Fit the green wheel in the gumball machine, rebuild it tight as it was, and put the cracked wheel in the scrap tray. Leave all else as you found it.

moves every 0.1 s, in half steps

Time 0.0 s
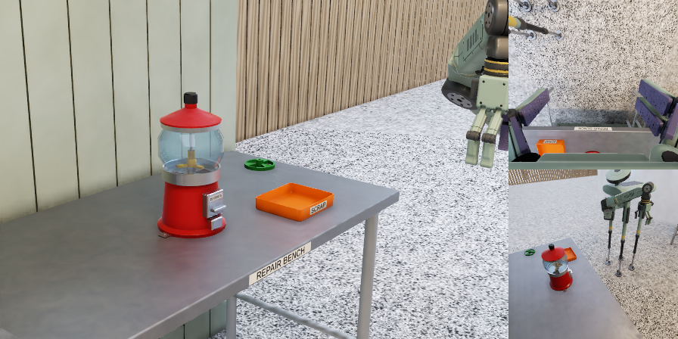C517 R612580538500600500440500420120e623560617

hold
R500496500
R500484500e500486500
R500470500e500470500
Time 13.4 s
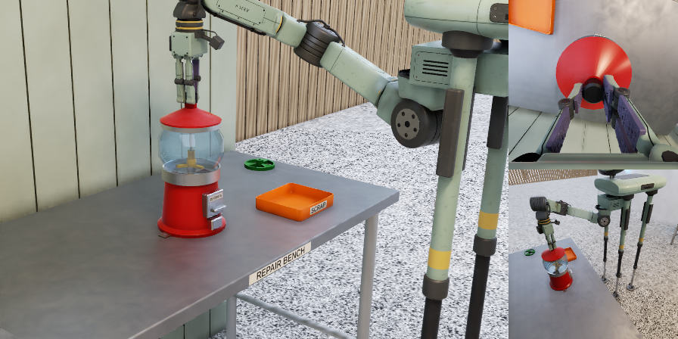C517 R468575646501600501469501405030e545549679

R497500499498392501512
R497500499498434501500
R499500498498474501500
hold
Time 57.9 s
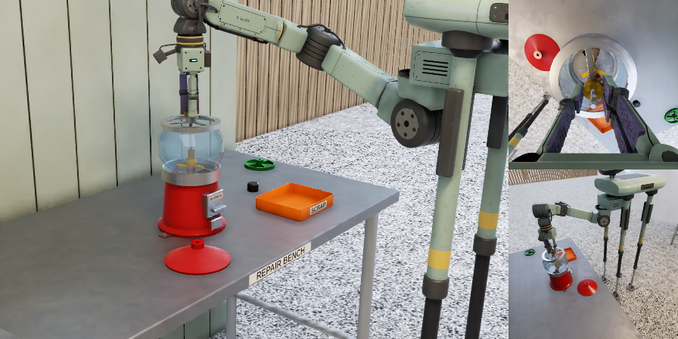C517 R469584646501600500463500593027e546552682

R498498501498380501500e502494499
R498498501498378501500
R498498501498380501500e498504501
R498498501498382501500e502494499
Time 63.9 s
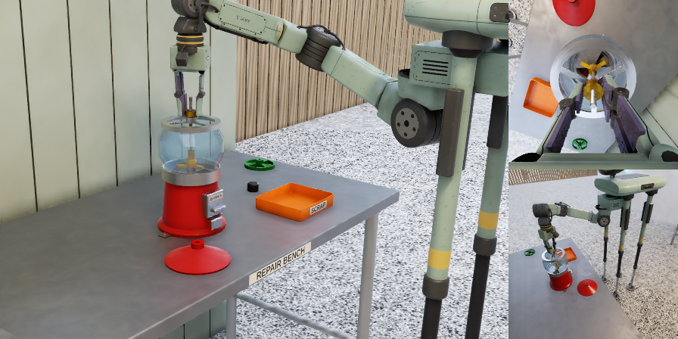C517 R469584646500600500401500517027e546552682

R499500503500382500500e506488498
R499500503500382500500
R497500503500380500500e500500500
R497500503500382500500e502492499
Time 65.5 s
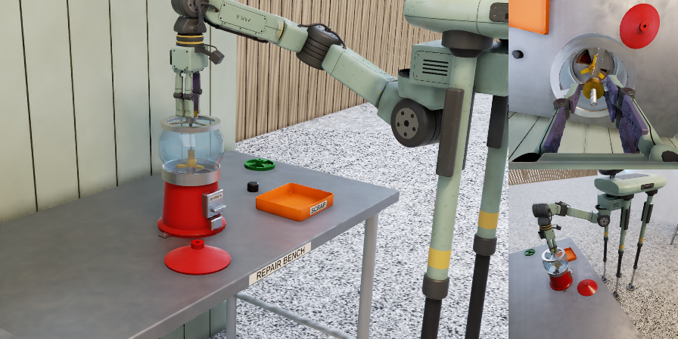C517 R468584646500600500457500410039e547550682

R500498500500620500500
R502500499500618500500
R500500500500616500500
R500500500498616501500
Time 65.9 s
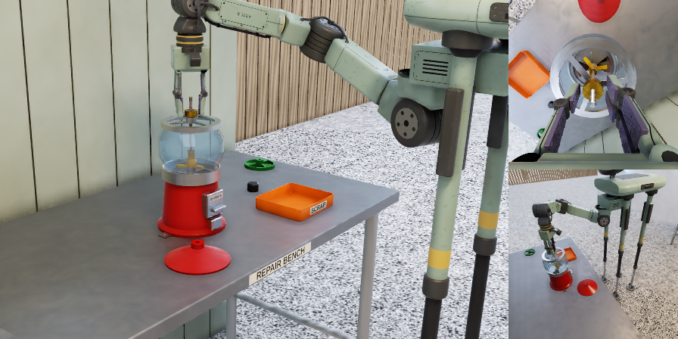C517 R468584646500600501401501486039e549545680

R500500500498620501500
R500500500500620500500e507486495
R500500500500618500500e503492497
R500500500500618500500e502498499
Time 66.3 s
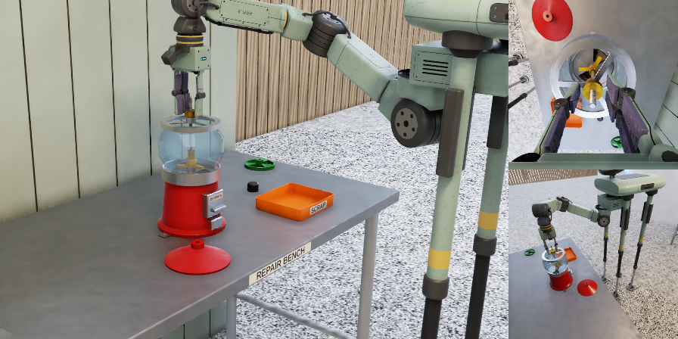C517 R468584646500600500427500568039e550542679

R500500500500618500500e500500500
R499500498500618500500e499496498
R497500499500620500500e498504501
R500500500500618500500
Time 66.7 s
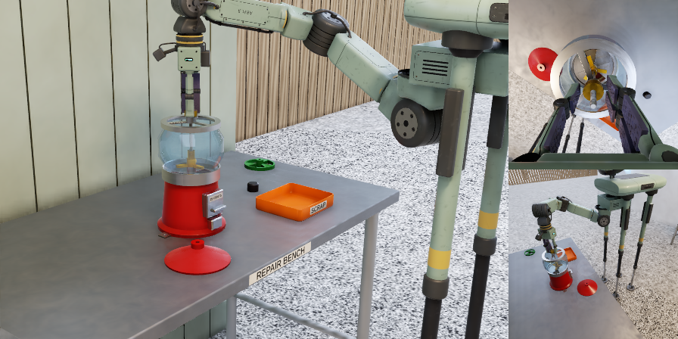C517 R468584646500600500496500600039e550542679

R500500500500618500500e501504502
R500498500500618500500
R498500501500616500500e498502501
R501500502500618500500e499504503
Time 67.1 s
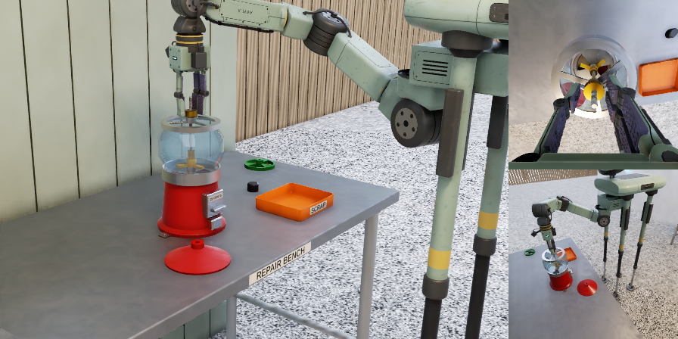C517 R468584646500600500575500566039e550542679

R500502500500614500500e502498499
R500500500500616500500e500502500
R500498500500608500461
R500500500500574500500
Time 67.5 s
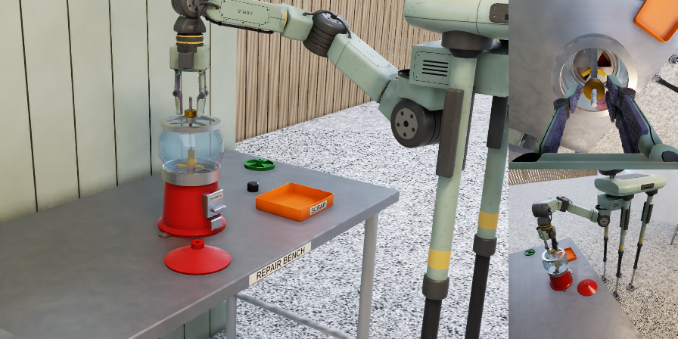C517 R468584646500600500597500476039e550541679

R500500500500532500500
R500500500
hold
R498500501500500500500
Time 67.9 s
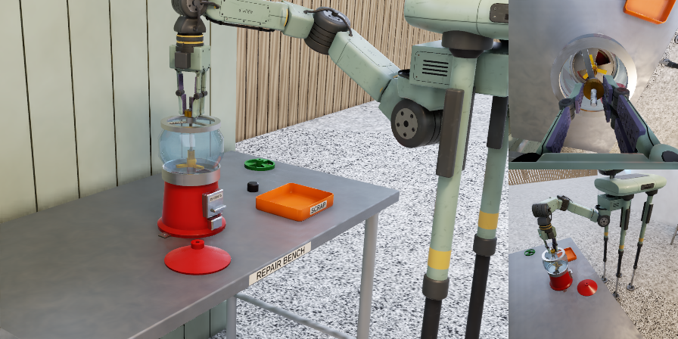C517 R468584646500600500592500462028e551540679

hold
hold
hold
R498500501500450500500
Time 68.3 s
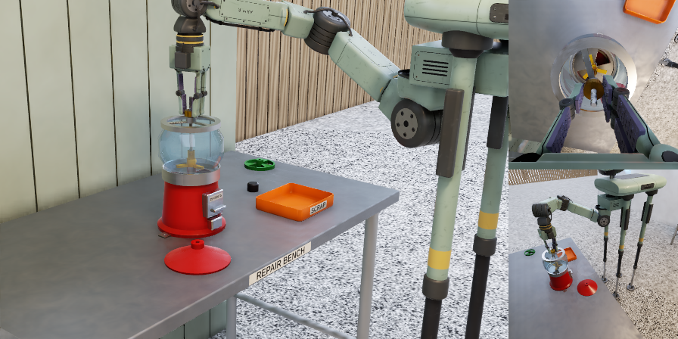C517 R468584646500600500592500462028e551540679

R498500501500400500500
R498500501501382502500
R498500501501380502500
R498500501500378500500e488532508
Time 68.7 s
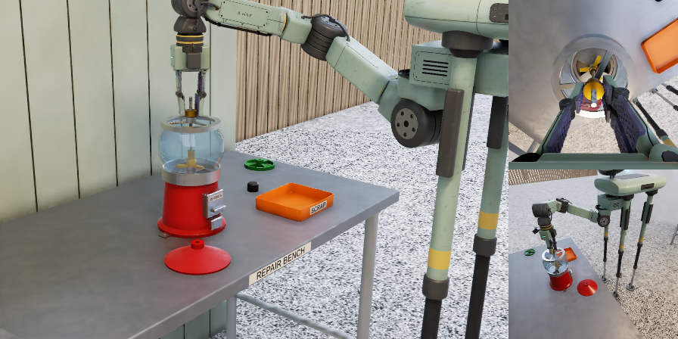C517 R468584646500600500592500539027e549545680

R498500501498380501500
R498500501498380501500
R498500501501382502500
R498500501501380502500
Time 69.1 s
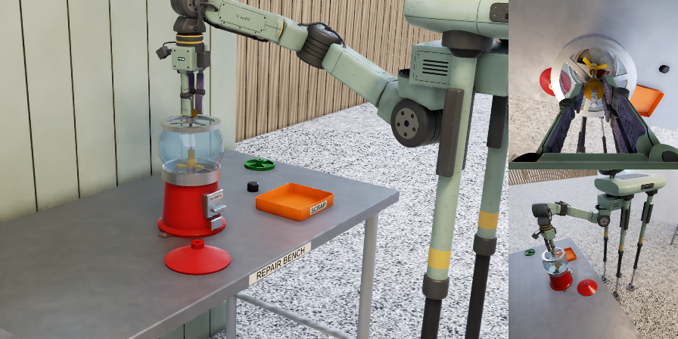C517 R469583646501600500538500592027e546551681

R498500501500378500500e502498499
R498500501500380500500
R498500501498382501500e501504502
R499500503498380501500e503496501
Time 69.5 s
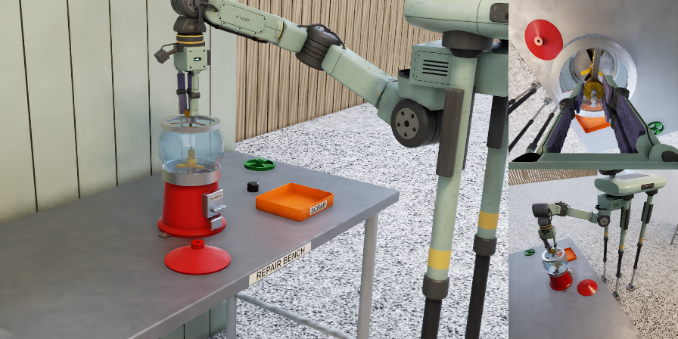C517 R469583646501600500443500582027e546551681

R499500503500380500500
R498500501500380500500
R496500501500380500500e501494497
R496500501500382500500
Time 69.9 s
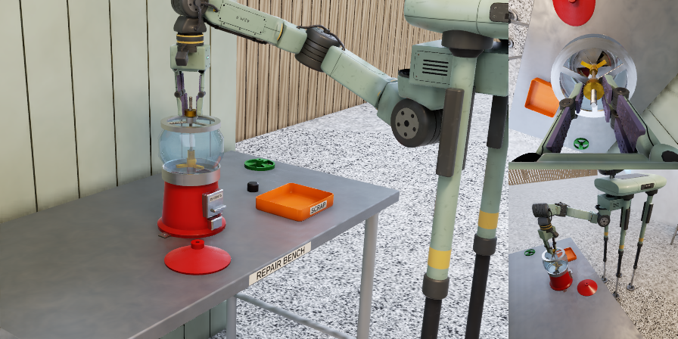C517 R469583646501600500402501518027e546551681

R496500501500380500500
R496500501498380501500e504496501
R496500501500378500500
R496500501501380502500
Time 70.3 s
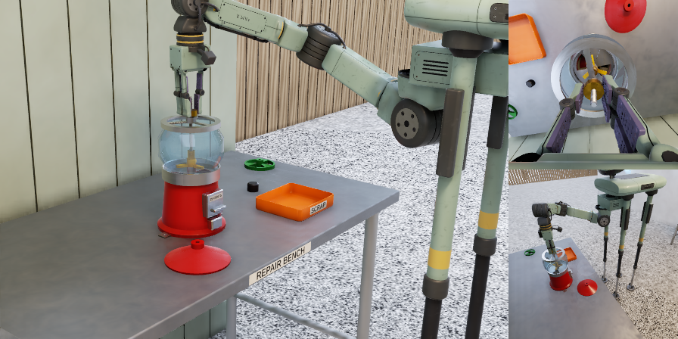C517 R469583646501600500432501427027e546551681

R496500501501382502500e503496501
R496500501500380500500e504490499
R496500501500388500512
R498500501501428502500
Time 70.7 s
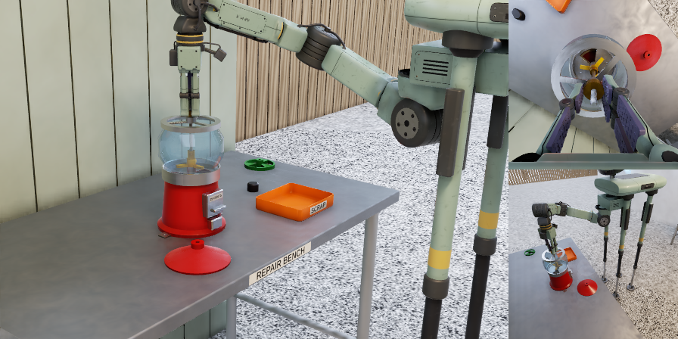C517 R468583646500600501512500401029e546552681

R500500500
R500500500500496500500
R500500500500508500500
R500500500500548500500
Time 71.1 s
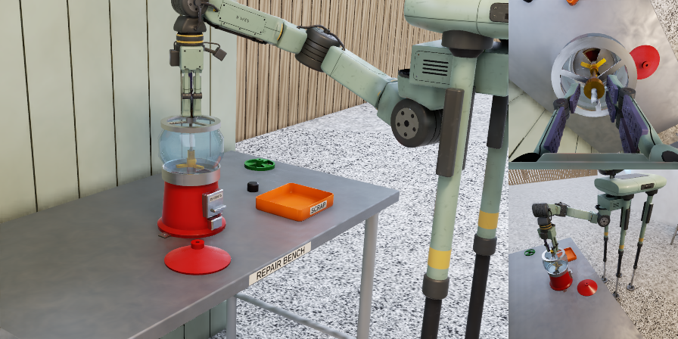C517 R468583646500600500521501402039e546552682

R500500500500590500500
R500500500498610501500
R500500500498614501500
R502500499500612500500
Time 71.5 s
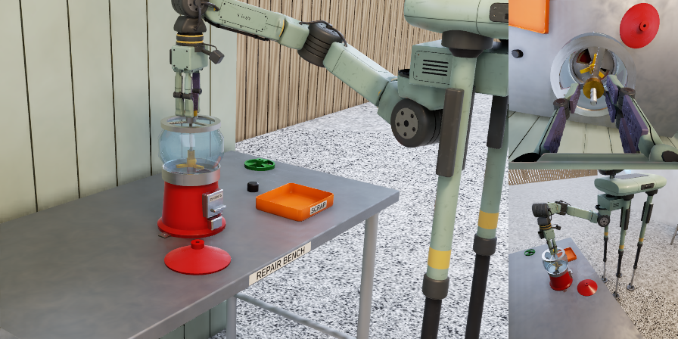C517 R468583646500600500448500415039e548548681

R500498500500612500500
R500500500500616500500
R500500500500616500500e512470492
R502500499498612501500
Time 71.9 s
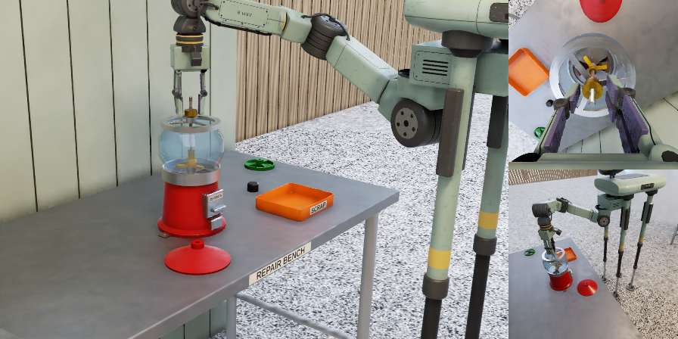C517 R468583646500600501401500483039e550543680

R500498500498614501500e504494499
R500500500500614500500
R499502498500614500500e497500499
R499498498500616500500e498502501
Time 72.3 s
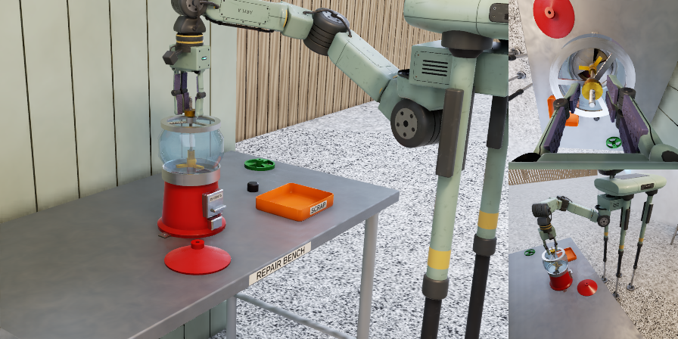C517 R468583646500600500423500564039e550541679

R500500500498612501500e500500500
R500500500500614500500e500502500
R500500500500616500500
R499500498500616500500e498504501
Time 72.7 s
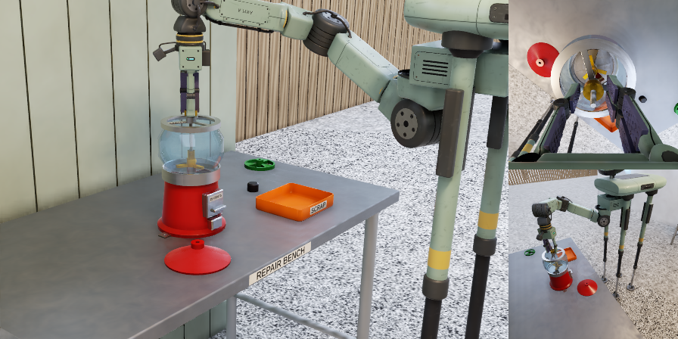C517 R468583646500600500487500599040e550541679

R500500500500614500500
R498502501500614500500e499506503
R499498503500612500500e499504503
R500500500498614501500e499502503
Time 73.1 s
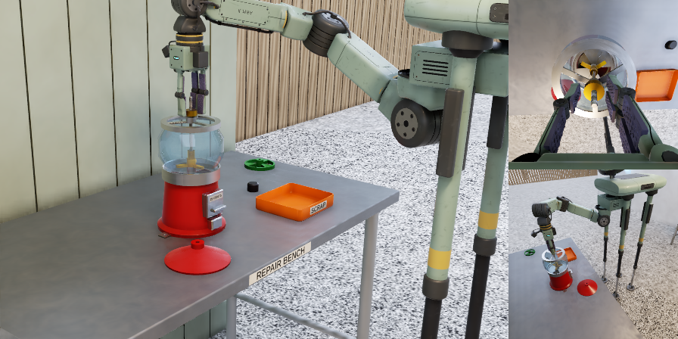C517 R468583646500600500574500568039e550542679

R500500500500614500500e501502502
R500500500500612500500
R500500500500606500461e498504501
R500500500500574500500
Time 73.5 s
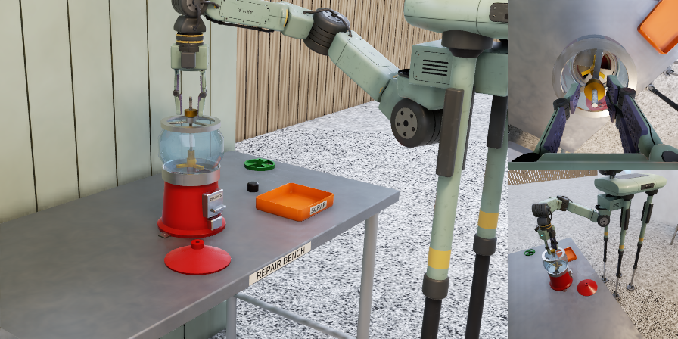C517 R468583646500600500600500490038e550542679

R500502500500532500500
hold
hold
R496500499500452500500
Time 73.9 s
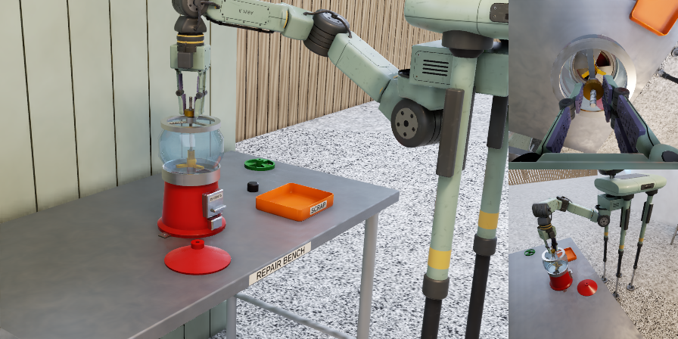C517 R469583646500600500597500476028e550542680

R496498499500404500500
R496498499500386500500
R496498499498384501500e487530507
R497498499498382501500
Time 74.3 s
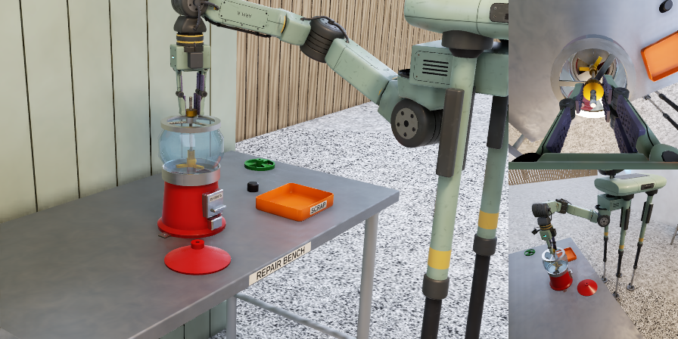C517 R469583646500600500586500550027e548547681

R497498499500382500500
R497498499500384500500
R497498499498384501500
R497498499498384501500e500502500
